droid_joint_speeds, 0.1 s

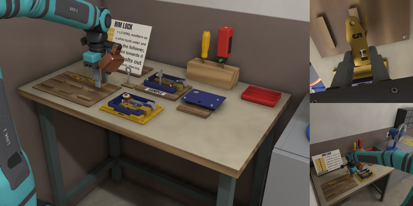R joints -5 -8 120 -1 67 105, 551 43 54, 0 -1 -100, 99 -16 0, 26. Camera -406 -599 582, 80 36 -47, 41 -91 0

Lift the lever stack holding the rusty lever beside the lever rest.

[-0.01, 0.03, 0.07, 0.00, -0.11, 0.01, 0.85]
